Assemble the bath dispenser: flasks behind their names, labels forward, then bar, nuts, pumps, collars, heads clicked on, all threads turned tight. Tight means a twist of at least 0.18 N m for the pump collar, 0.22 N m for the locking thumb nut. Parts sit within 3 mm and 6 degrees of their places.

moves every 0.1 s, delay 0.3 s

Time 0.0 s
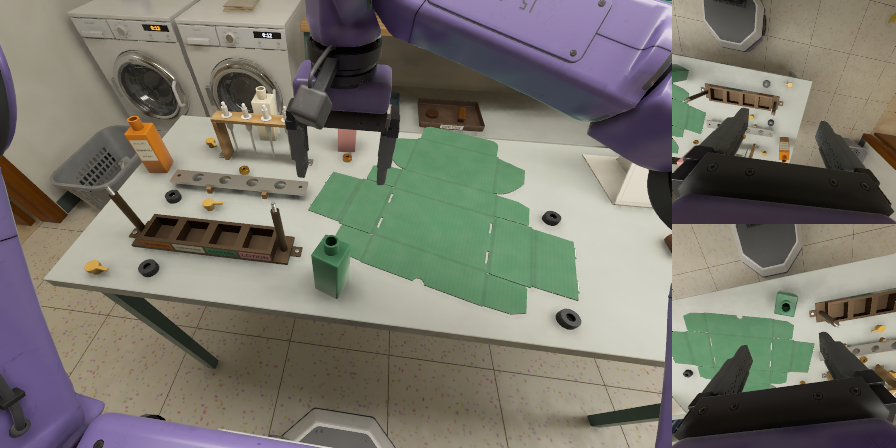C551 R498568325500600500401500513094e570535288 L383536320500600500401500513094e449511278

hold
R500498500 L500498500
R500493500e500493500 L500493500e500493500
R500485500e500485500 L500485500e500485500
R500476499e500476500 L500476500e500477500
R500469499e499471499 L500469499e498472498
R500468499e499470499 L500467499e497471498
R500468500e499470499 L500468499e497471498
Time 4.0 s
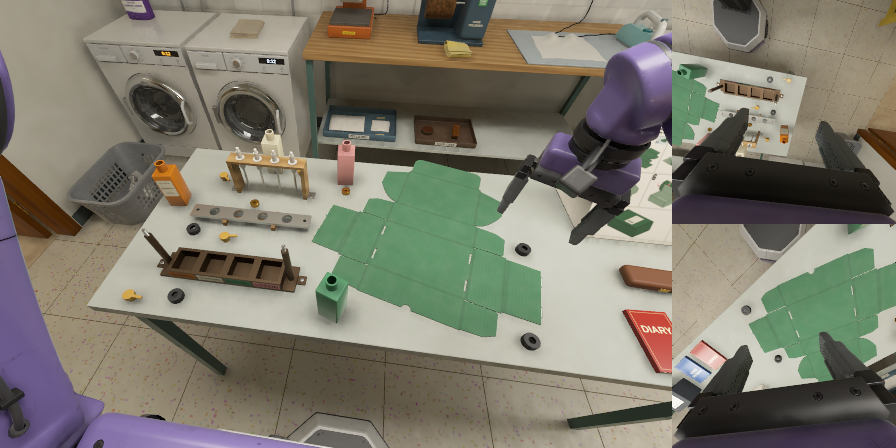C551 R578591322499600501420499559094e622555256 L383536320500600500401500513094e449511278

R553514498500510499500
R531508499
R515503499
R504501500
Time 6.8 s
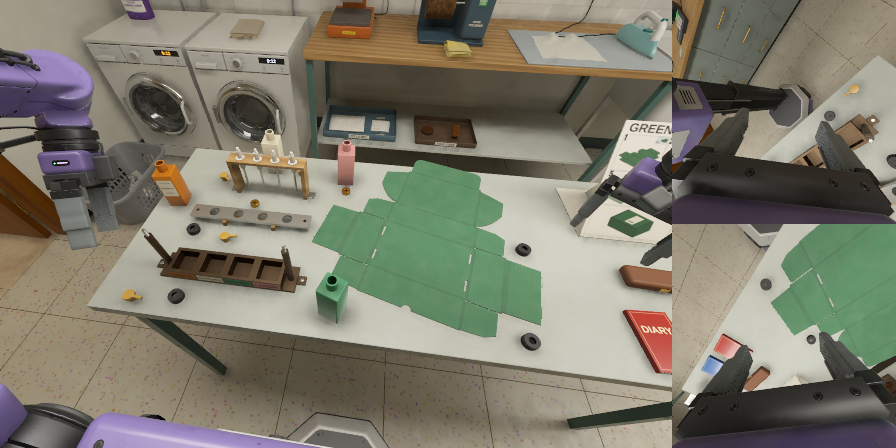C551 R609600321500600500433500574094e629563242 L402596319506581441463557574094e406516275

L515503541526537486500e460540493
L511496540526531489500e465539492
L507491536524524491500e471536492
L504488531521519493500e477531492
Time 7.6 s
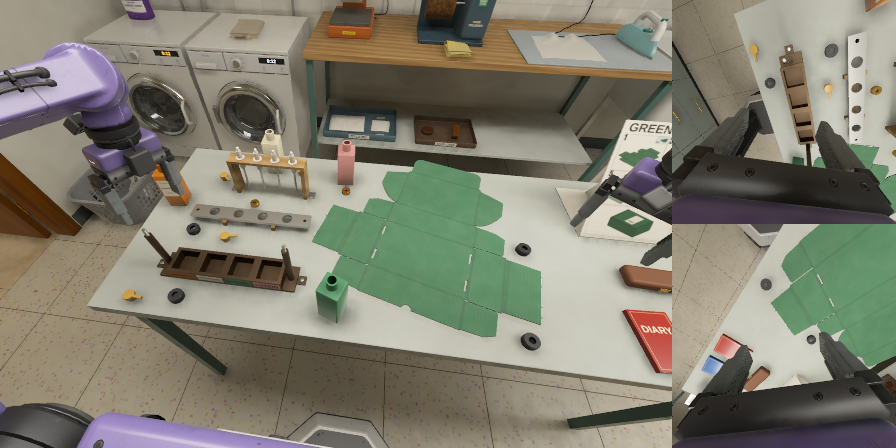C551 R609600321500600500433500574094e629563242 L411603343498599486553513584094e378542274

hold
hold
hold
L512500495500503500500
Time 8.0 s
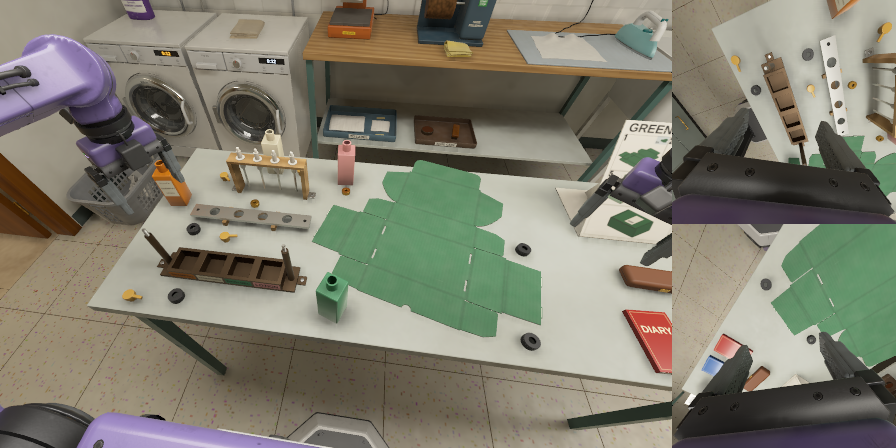C551 R609600321500600500433500574094e629563242 L411600348500600500561500579094e375547272

L526500490500506500500
L548500483500511500500
L564499477500515500500
L575500472500518500500e519479514
L580500470500519500500e524477518
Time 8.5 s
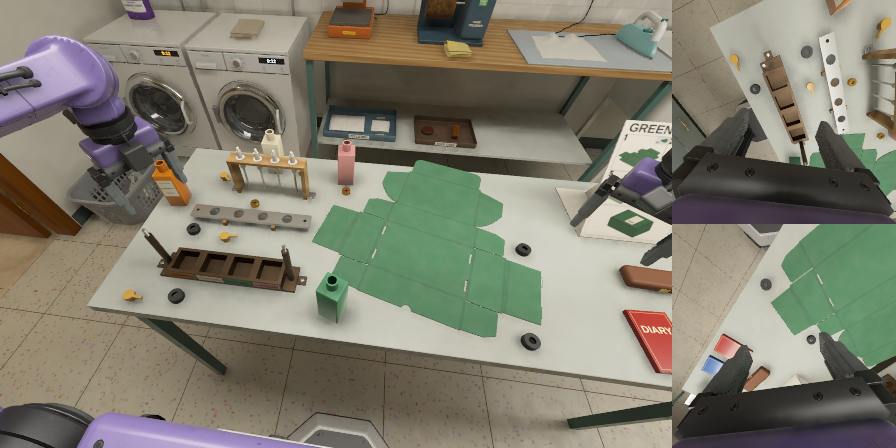C551 R609600321500600500433500574094e629563242 L414600347500600500563500577094e375546272

L581500469499520500500e530475521
L581501469499520499500e536474524
L581506469499520499500e541476527
L581512470500521499500e545480529
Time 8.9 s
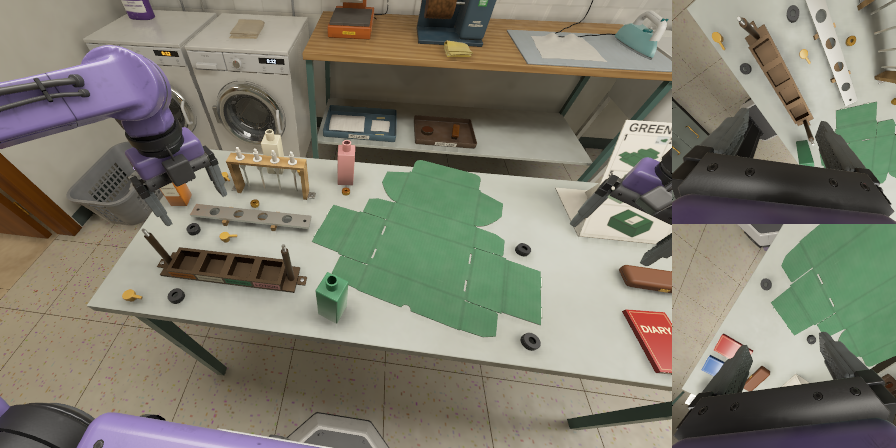C551 R609600321500600500433500574094e629563242 L433600340499600501574500567094e381540276

L579522470500521499500e549486533
L576531472500522499500e552493535
L569542474499521499500e553502537
L561548477500520499500e552509536
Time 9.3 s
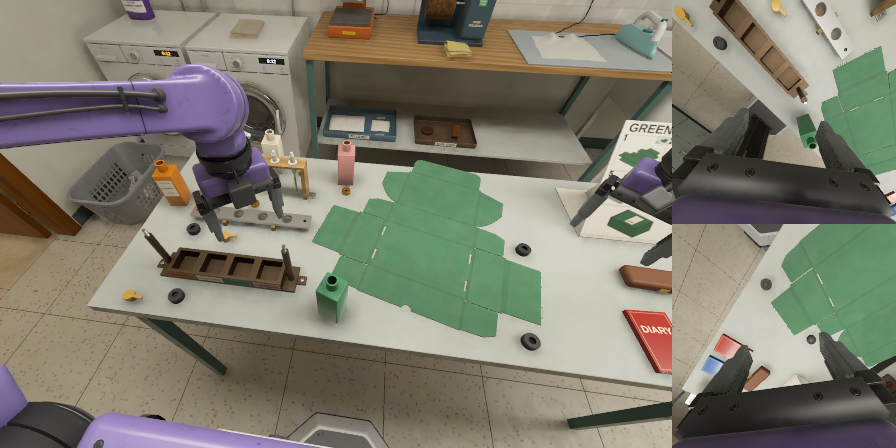C551 R609600321500600500433500574094e629563242 L459601330499600500587501548094e394531284

L548545482500517499500
L534536487500513498500
L519522492
hold
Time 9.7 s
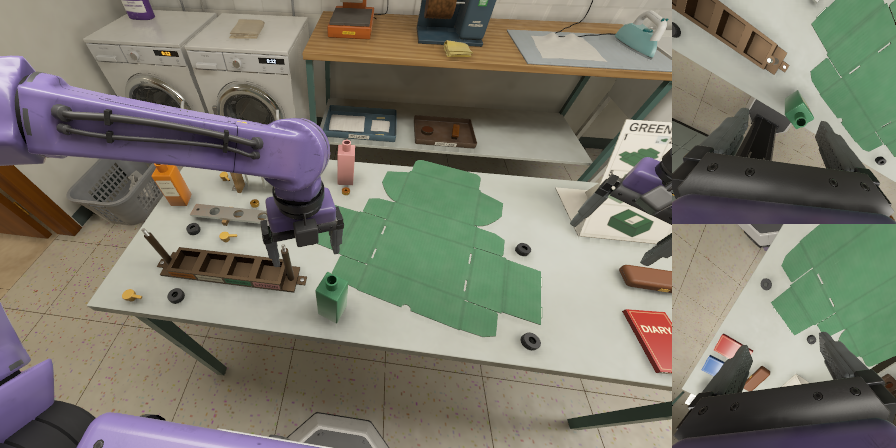C551 R609600321500600500433500574094e629563242 L483611321498600500597501526094e411530296

hold
hold
hold
hold
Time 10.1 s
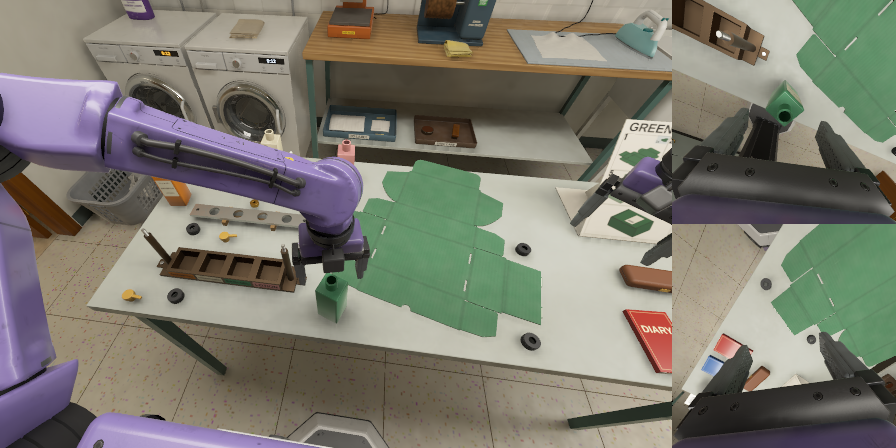C551 R609600321500600500433500574094e628563242 L494622317499600500599501512094e419533302

L501504501500489500493
L500508501500477500482
L500513500500463500500
L500517500500453500496
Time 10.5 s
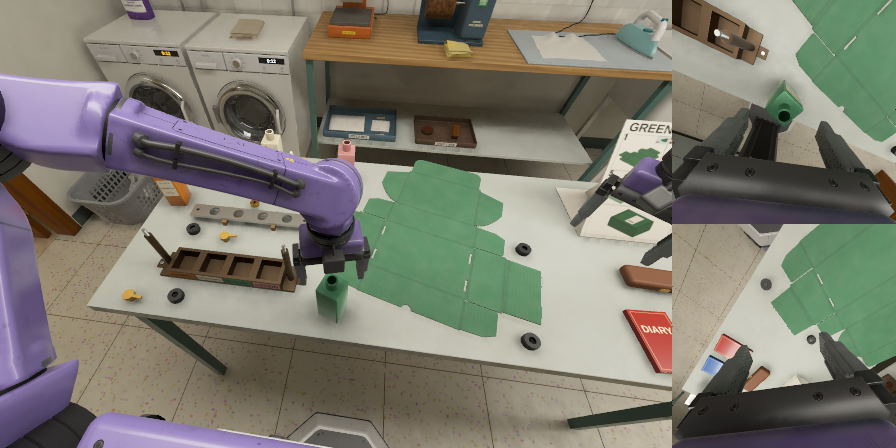C551 R609600321500600500433500574094e629563242 L494623317500600500599500512094e419533302

L500518500500448500500e521487494
L500520500500447500500e523488495
L500521501500456500500e522492497
L499524500500467500500e521497500
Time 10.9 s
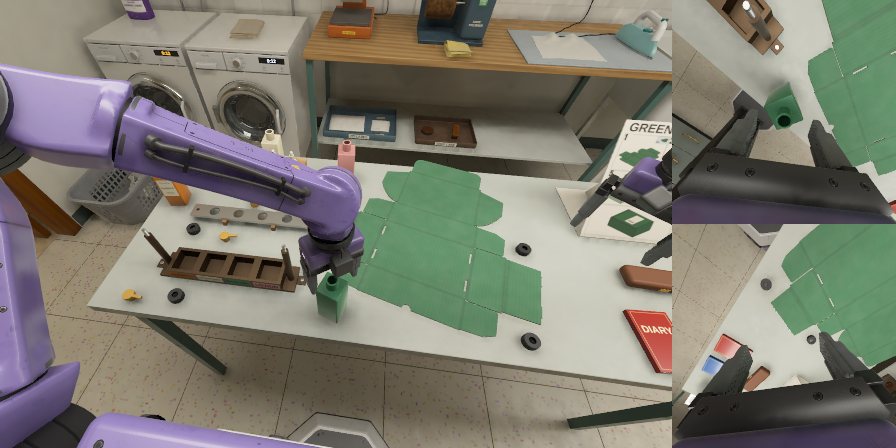C551 R609600321500600500433500574094e629563242 L495626317500600500589500545072e423530300

L499525500500481500500e517503504
L500525500e514507506
L500518500500497500500e509507506
L500510500500499500460
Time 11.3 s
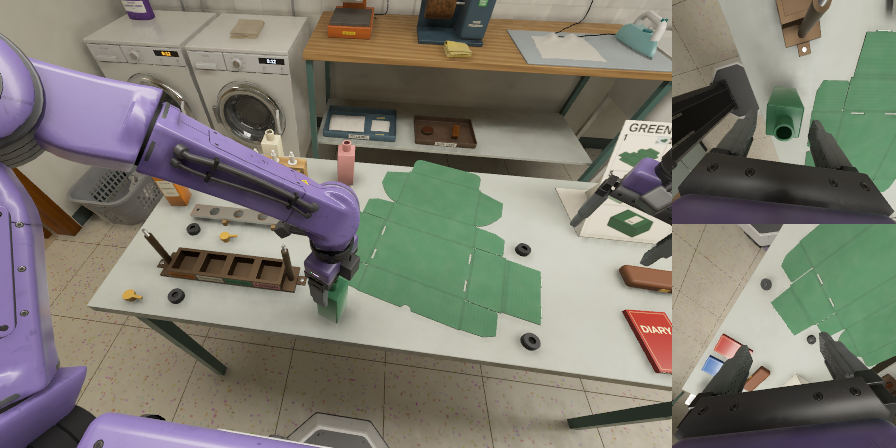C551 R609600321500600500433500574094e629563242 L495635317500600500552500586072e431527299

L500502500500500500460
L500500499500500500460
L499500499500500500490
L500500500500500500490
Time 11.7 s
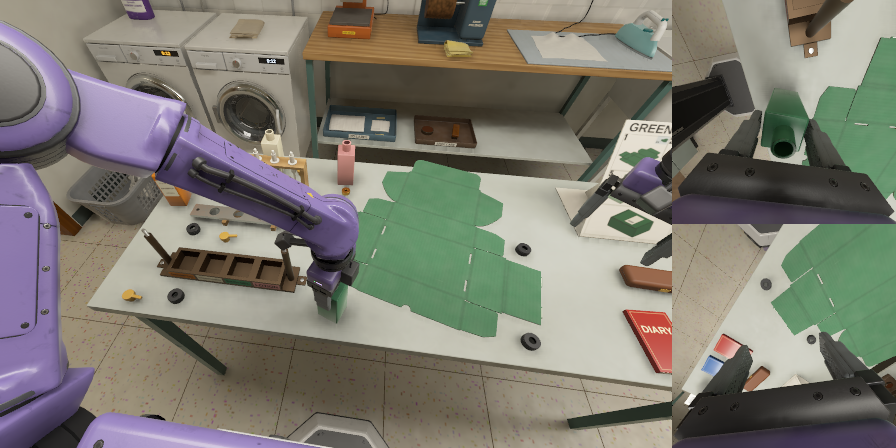C551 R609600321500600500433500574094e629563242 L495640317500600500547500588050e434529301

L500500500500500500490
L500500500
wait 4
L499489500
L499477500500498500500
L496460502500484500500
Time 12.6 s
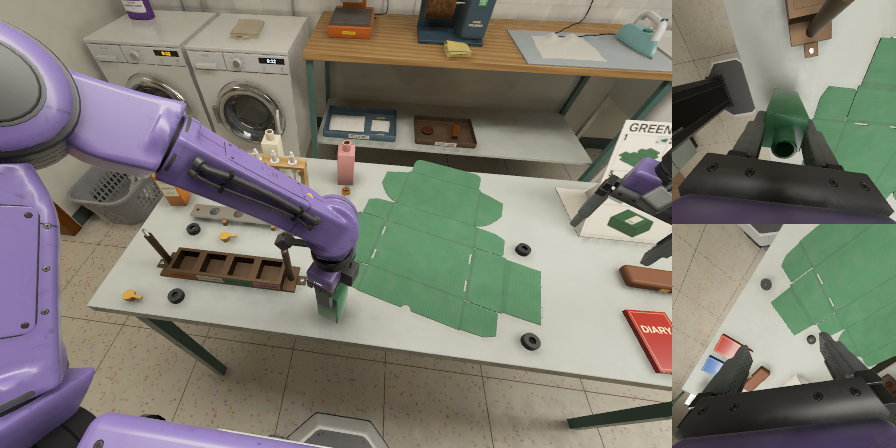C551 R609600321500600500433500574094e629563242 L495640317500600500547500588050e434529301

L493450503500468500500
L489442504500453500500e487467462
L487439505500446500500e488467457
L484439506500442500500e490469455
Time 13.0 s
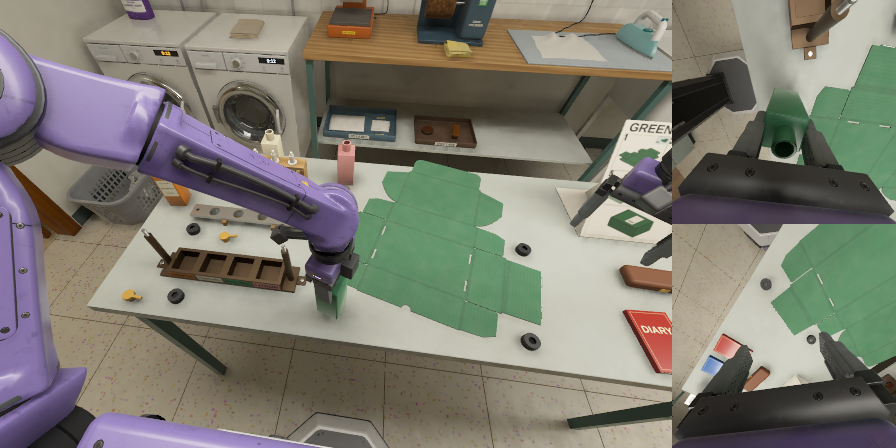C551 R609600321500600500433500574094e629563242 L494632317500600500540500592050e432526298

L482442508500441501500e493472455
L476448510500440501500e492478459
L471456512500440500500e482488471
L464465515500440500500e470498483
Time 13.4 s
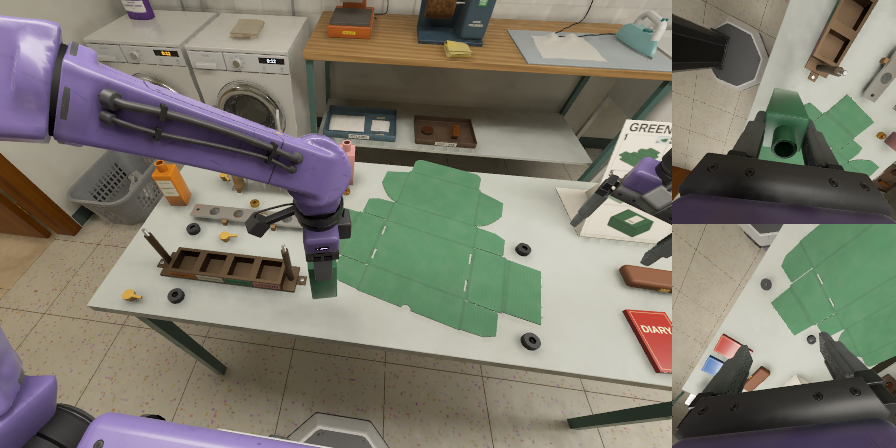C551 R609600321500600500433500574094e629563242 L490613319500600500481500598050e428515285

L458474518500441500500e461507494
L450484522500441500500e457513499
L446493523500441500500e455518502
L445502523500441500500e463515500
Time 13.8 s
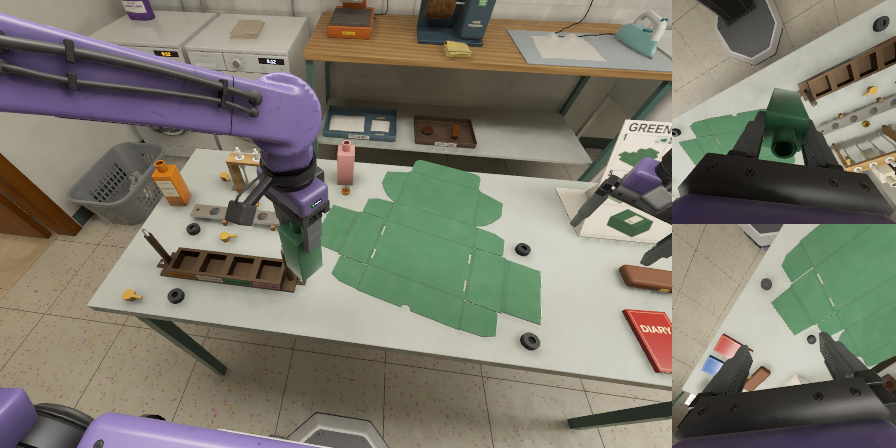C551 R609600321500600500433500574094e628563242 L480598323500600500423500564050e422510274

L447510522500441501500e478508496
L452519520500441501500e494500494
L457527518500441501500e505496496
L462536516500441500500
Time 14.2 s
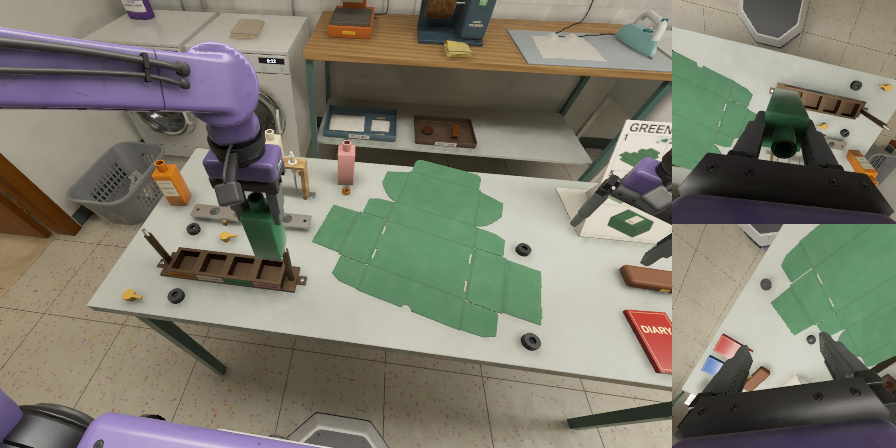C551 R609600321500600500433500574094e629563242 L465596329501600500401501511050e408515274

L467543515500441500500
L471550512501441500500
L475554510501443501500e528500521
L480550508501450501500
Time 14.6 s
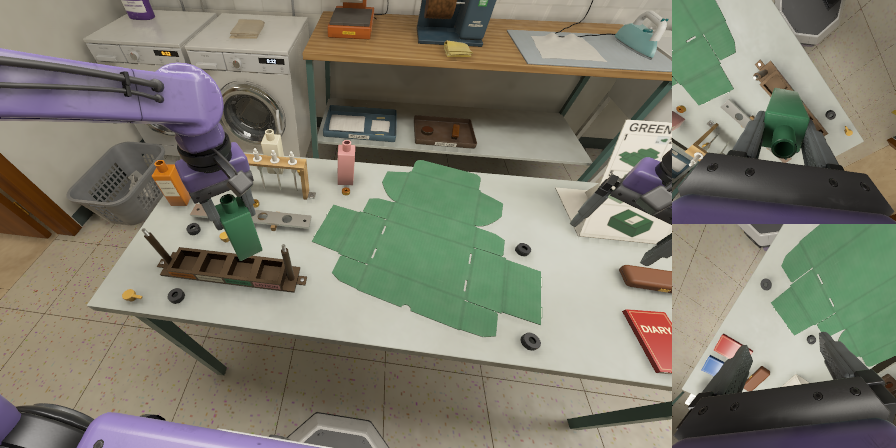C551 R609600321500600500433500574094e629563242 L451604336500600499416500446050e407514273

L485541506500460501500
L491525504500475500500
hold
hold
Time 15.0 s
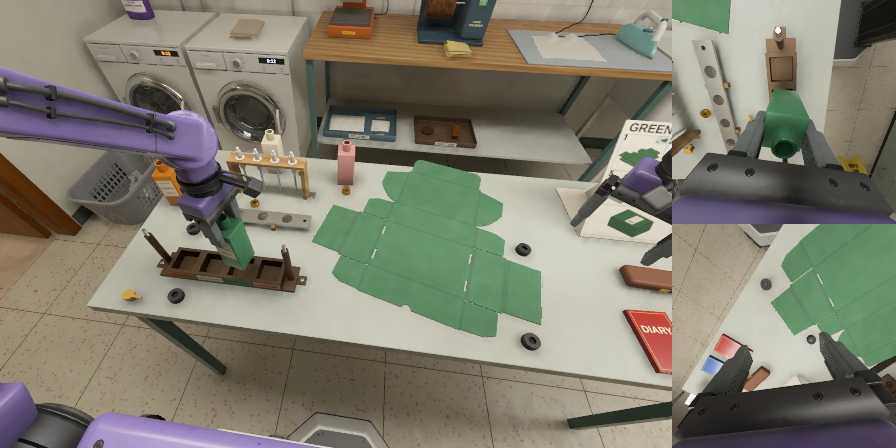C551 R609600321500600500433500574094e629563242 L441622340500600500471500404050e415514278

hold
hold
hold
L500507501
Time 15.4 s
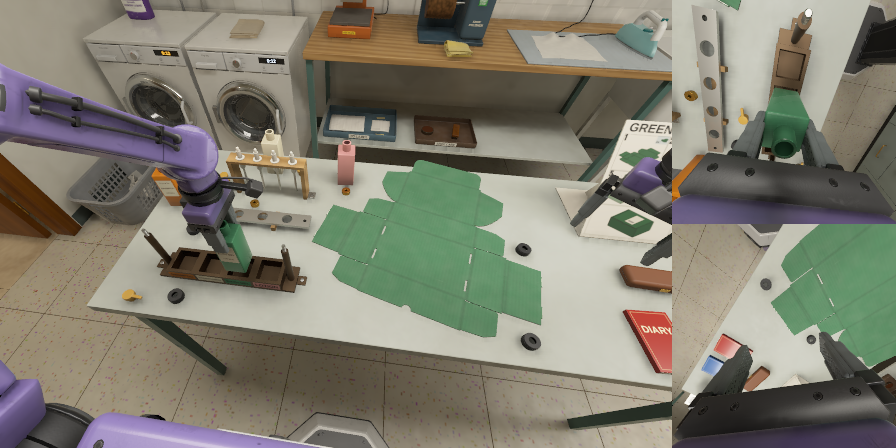C551 R609600321500600500433500574094e629563242 L439627341500600500487500401050e419515282

L500515501
L500520500
L500521500
L500521500
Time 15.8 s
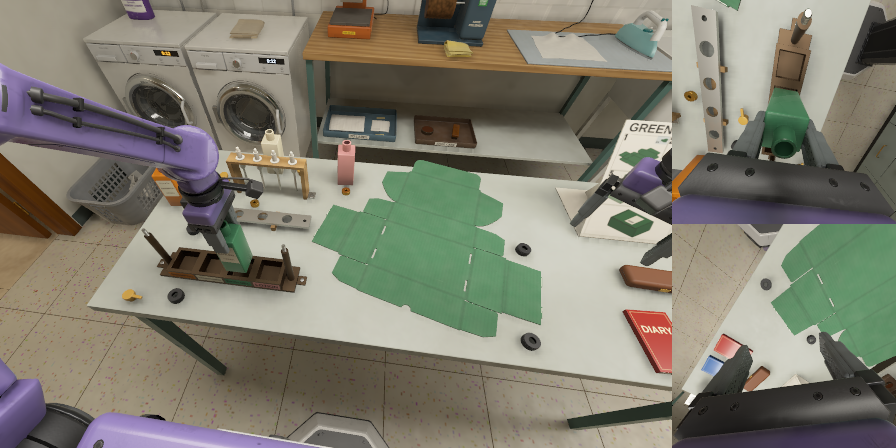C551 R609600321500600500433500574094e629563242 L439627341500600500487500401050e419515282

L500502500
hold
hold
hold
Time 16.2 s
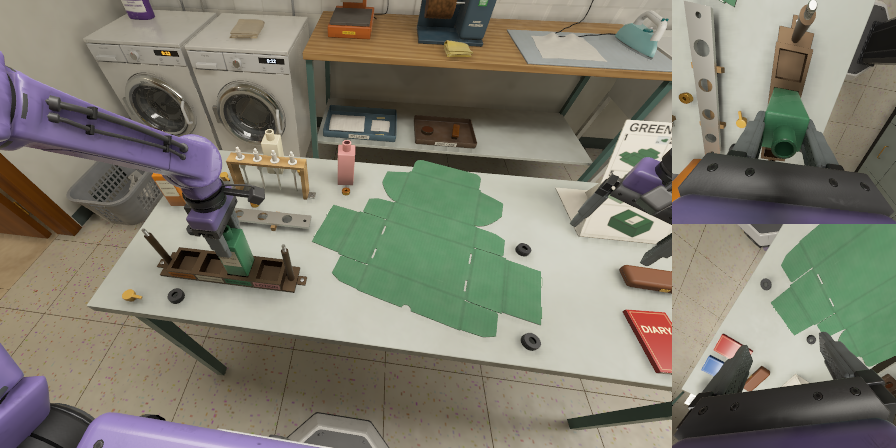C551 R609600321500600500433500574094e629563242 L439631341500600500487500401050e420516285

hold
L500491500
L500483500
L500483500
L500489499
hold
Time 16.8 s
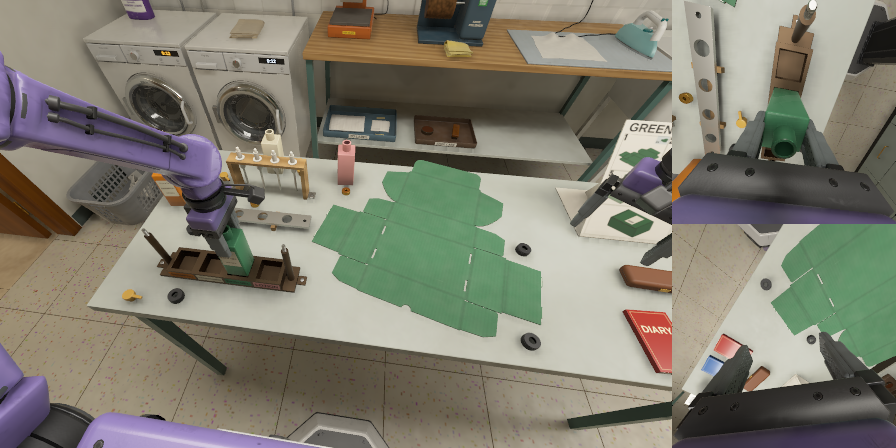C551 R609600321500600500433500574094e629563242 L439630341500600500487500401050e420516285

hold
hold
hold
L500507500
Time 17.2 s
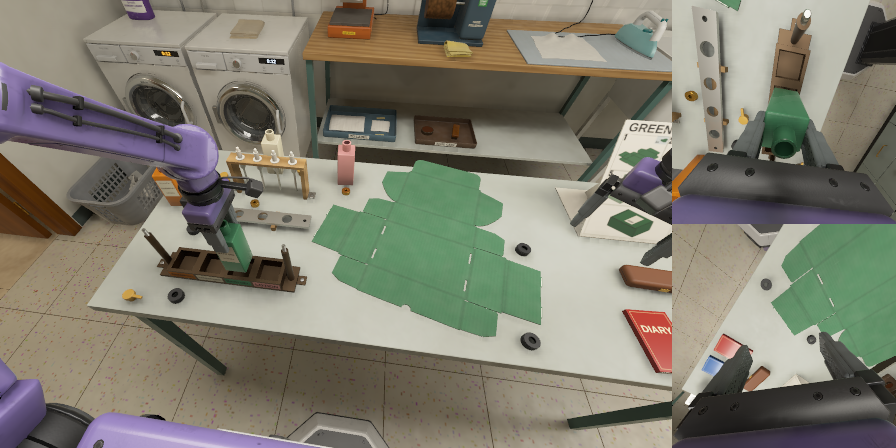C551 R609600321500600500433500574094e629563242 L439626341500600500487500401050e419515282

L499514500
L499520500
L499522501
L500522500
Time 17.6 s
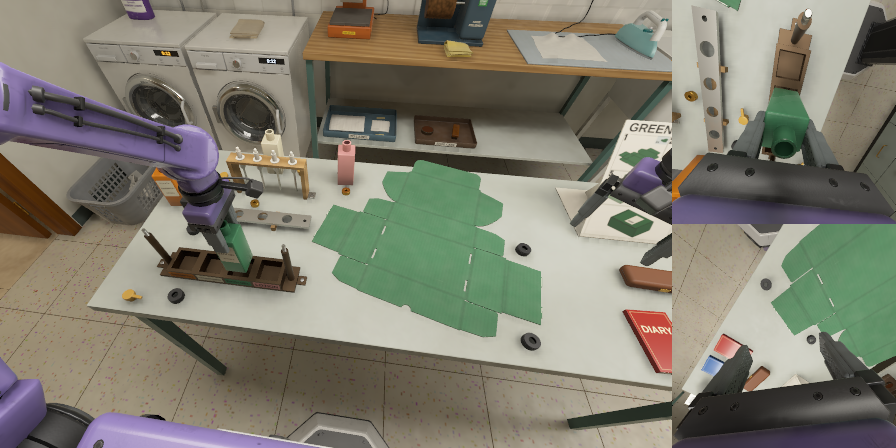C551 R609600321500600500433500574094e629563242 L439627341500600500487500401050e420515282

L500522500
L500516499
hold
hold
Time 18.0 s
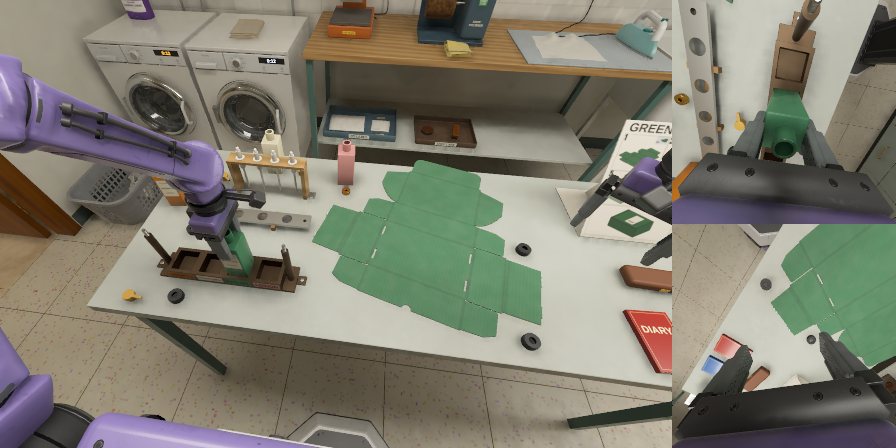C551 R609600321500600500433500574094e629563242 L439635341500600500487500401050e421517286

hold
hold
L500500500500500500516
hold
hold
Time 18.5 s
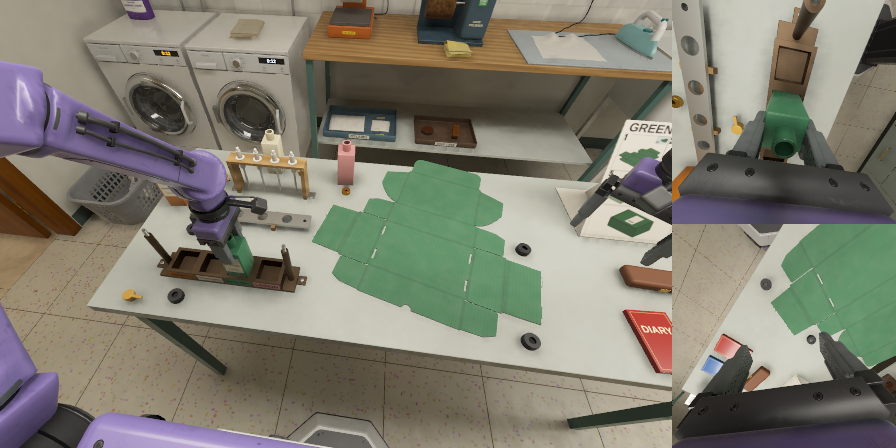C551 R609600321500600500433500574094e629563242 L439638341500600500487500401050e422519289

hold
L500495500e497499497
L500486500e495495492
L500473500e493490484
L500462500e493486477
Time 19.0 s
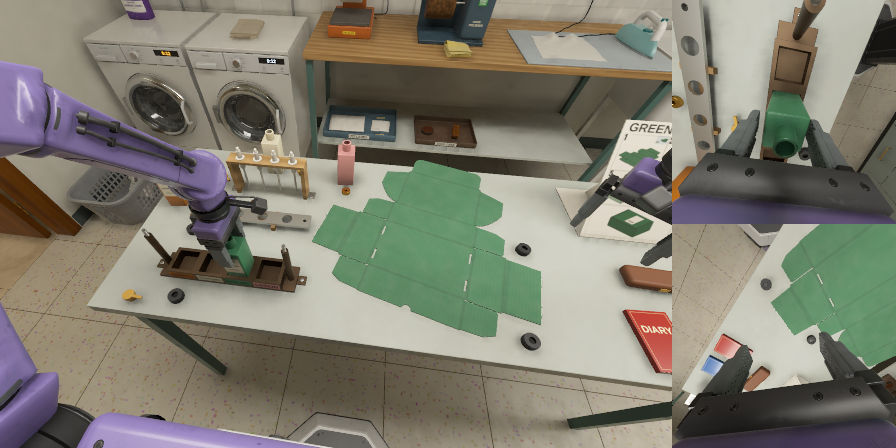C551 R609600321500600500433500574094e629563242 L439638341500600500487500401066e422519289

L500458499500500500528e494485475
L500462499e495488478
L500473500
hold
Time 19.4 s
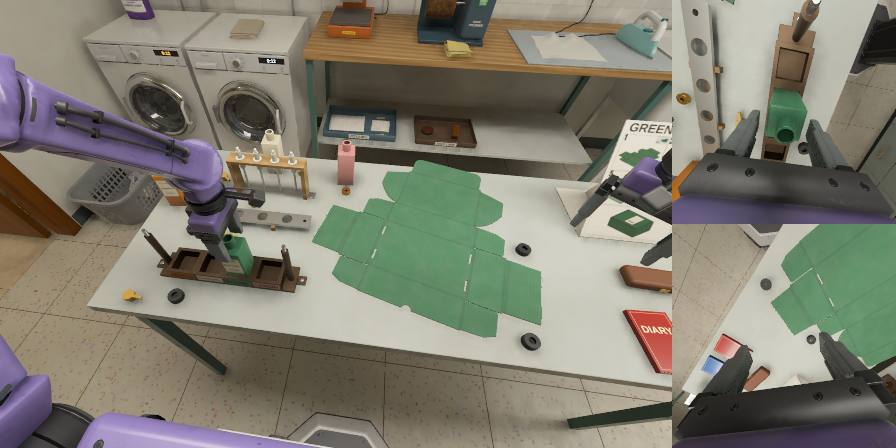C551 R609600321500600500433500574094e629563242 L439631341500600500487500401066e420517285

L500494501
hold
hold
hold
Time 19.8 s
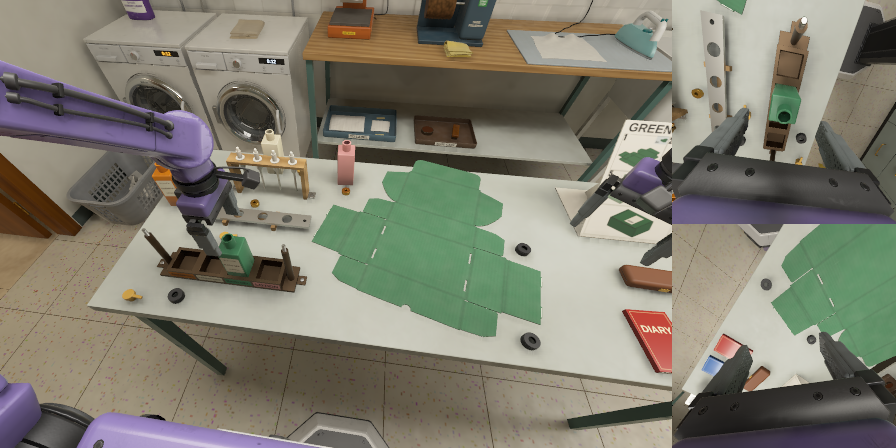C551 R609600321500600500433500574094e629563242 L439621341500600500487500401094e418513279

hold
hold
B501500501
B507500509
B520500525
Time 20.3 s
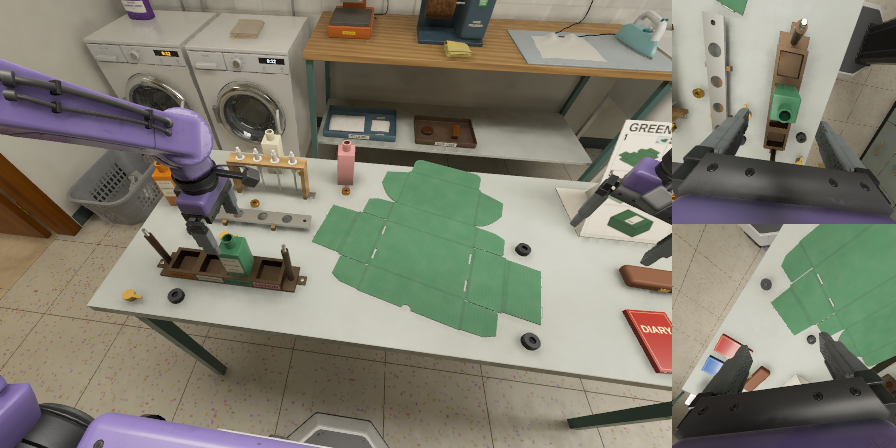C551 R609600321500600500433500574094e629563242 L439620341500600500487500401094e418513279

R499501503 L499501501 B535501544
R498502507 B547502559
L497504506 B554503568
B557504571
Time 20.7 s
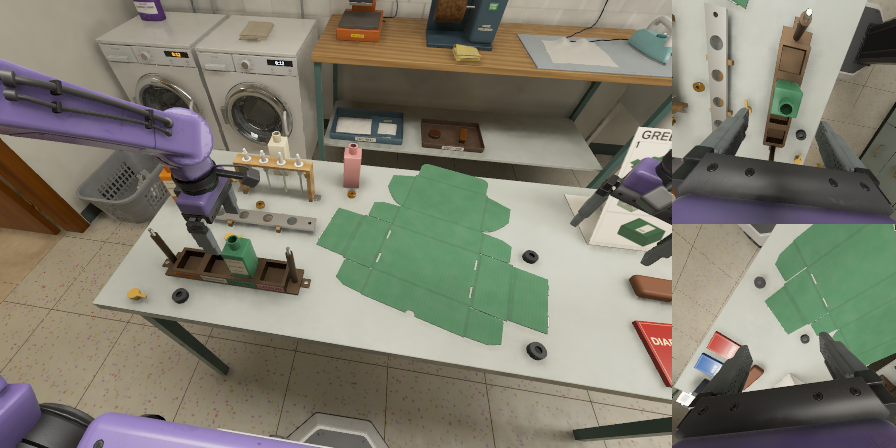C550 R609600322500600501433500574094e628564240 L439620342500600501487501401094e419513280

R498499500 B555504569
L498499497 B549503560
L499499497 B538502546
B525501530
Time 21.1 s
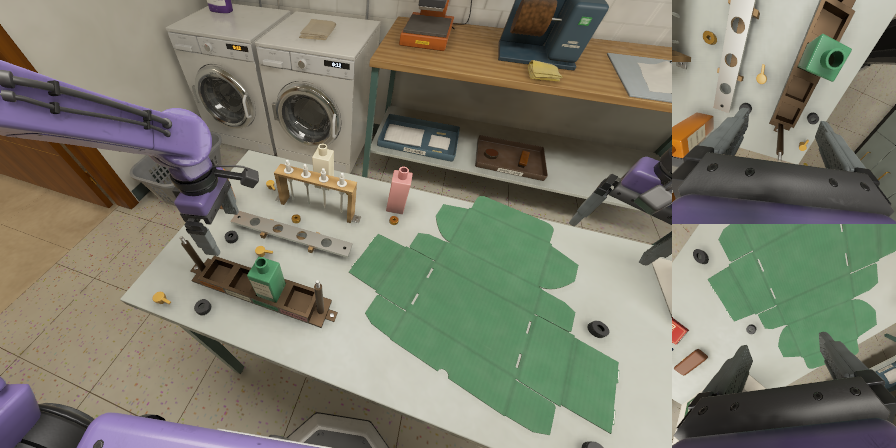C551 R609600321500600499433500574094e628563234 L439621340500600499487499401094e419513276

R501499496 L502498497
R502498493 L502497496
hold
hold
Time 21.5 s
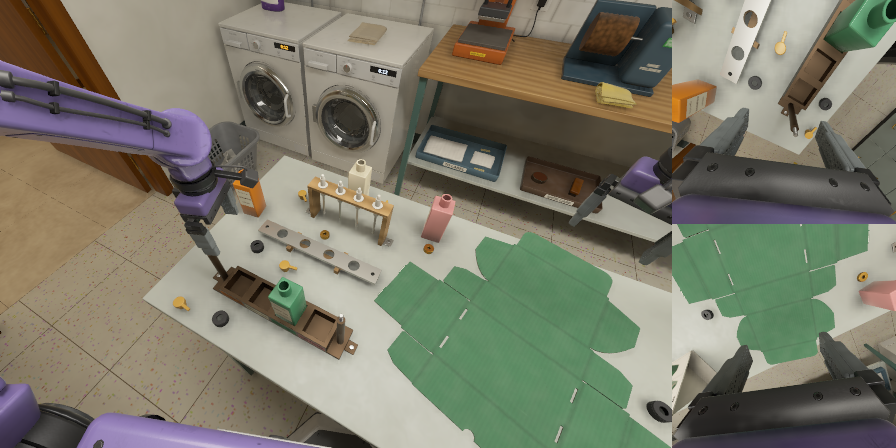C551 R609600321500600499433501574094e629563239 L439621340501600499487499401094e419513276

L500501502
hold
hold
hold
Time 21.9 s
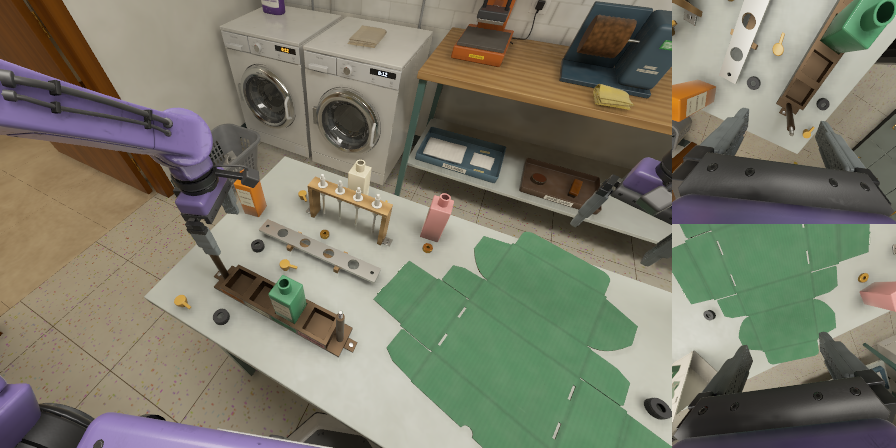C551 R609600321500600500433500574094e628563243 L439620341500600500487500401094e418513280

R500499498
hold
hold
R498500503500502500500 L499499501500502500500
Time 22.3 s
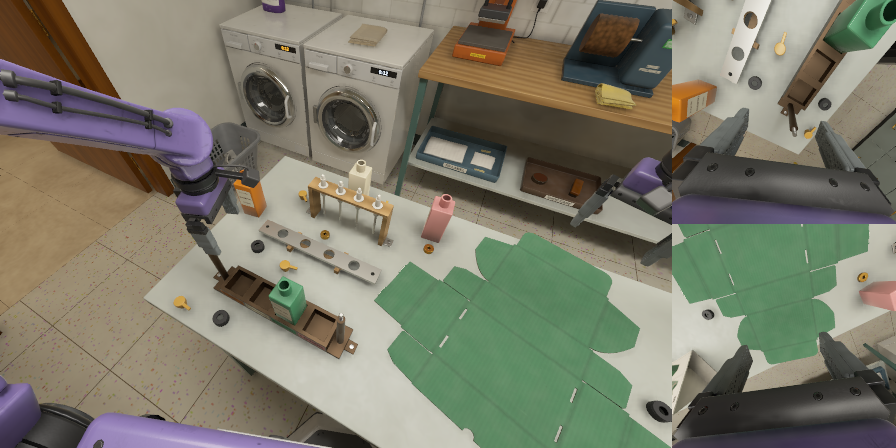C551 R609600321500600500433500574094e629563241 L439621341500600500487500401094e419513278

R492500509500511500500 L498492501500512500500
R483500517500523500500 L495483501500525500500
R473500529500538500500 L491475502500540500500
R464499538500548500500 L487471503500550500500e461509487
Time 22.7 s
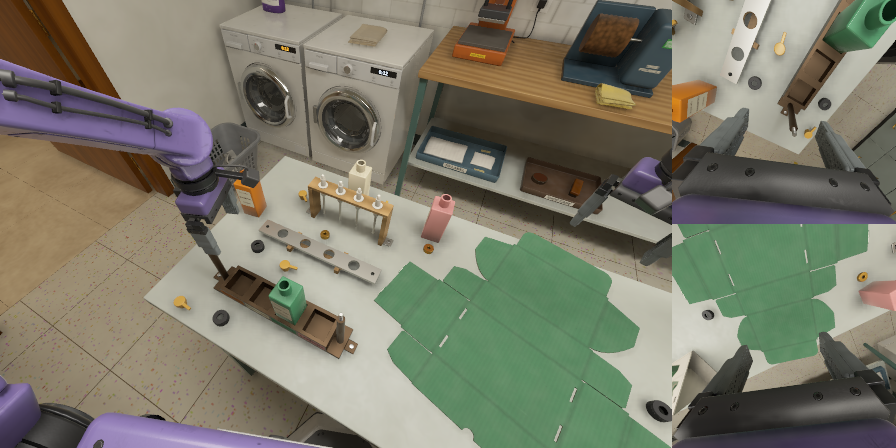C551 R609600321500600500433500574094e629563242 L439620341500600500486500401094e419513278

R459500544500555500500 L482472504500556500500e456514488
R457500546501557500500 L479474505500558500500e455518490
R457501545501558500500 L476478506500558500500e458522493
R459501544501558500500 L474481506500558500500e460525495
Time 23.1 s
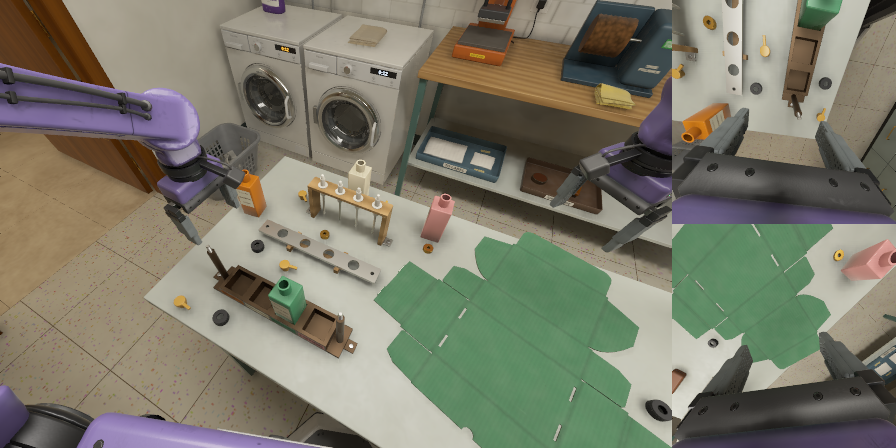C551 R600600331500600499470501595094e626560251 L436612342500600500444500417094e411514275

R460504543501558500500 L471486507500558501500e461529496
R461508542501558500500 L467489508500558501500e463531497
R463514540501558500500 L464494509500559501500e465534498
R465519538501558500500 L462497509499557501500e468535498
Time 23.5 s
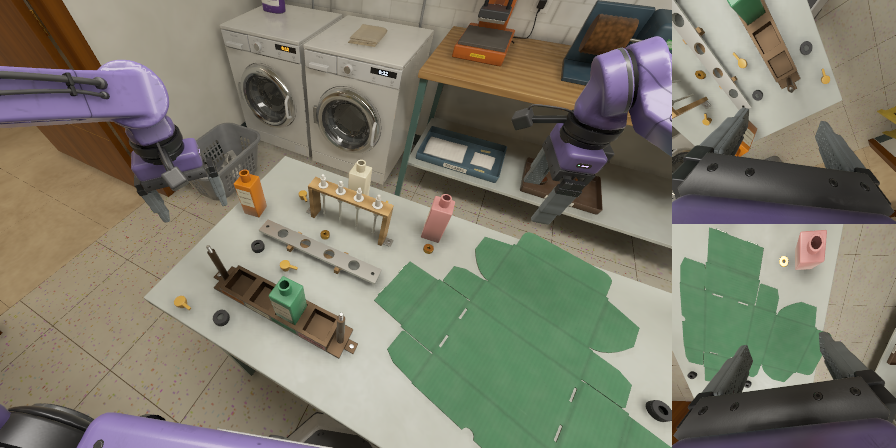C551 R587600346500600499535501594094e618559267 L429605343501600500405501469094e396521272

R468524536501558500500 L466499508500551500500
R470529534501558500500 L472500506500541500500
R472535531501558500500 L482500503500527500500
R475539528501557500500
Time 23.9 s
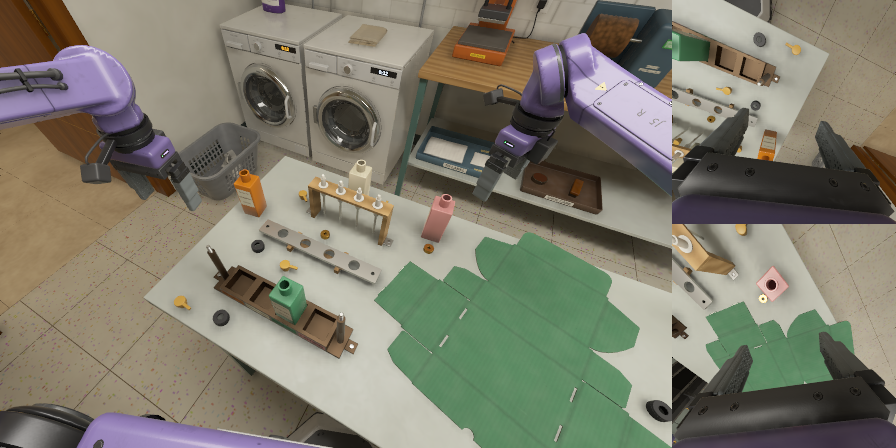C551 R576604357500600499580500560094e607561280 L419603346500600500404500527094e384531271

R480538523501550500500 L498500500
R485533517501540500500
R491521510501526500500
R496511505
